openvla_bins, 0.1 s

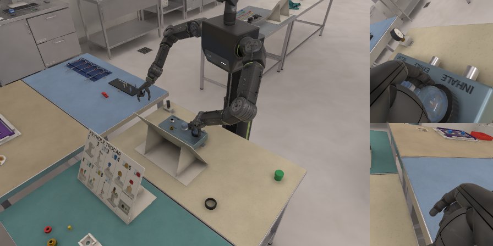R -267 -155 1735, 9 97 21, -99 11 -10, 32, tips 13 8 104, 13 70 105, 5 37 62, -8 34 55, -18 33 50. L 70 57 1615, 3 77 63, 40 57 -71, 65, tips 13 0 105, 20 -78 105, 5 -78 106, -8 -34 55, -19 -33 48. Base. Camera 1154, -2 -76 -64

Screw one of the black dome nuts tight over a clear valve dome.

128 128 128 128 128 128 102 128 128 128 128 128 128 128 128 128 128 128 128 128 128 128 128 128 128 128 100 104 205 128 128 128 128 128 128 129 127 128 128 128 128 128 128 128 128 128 128
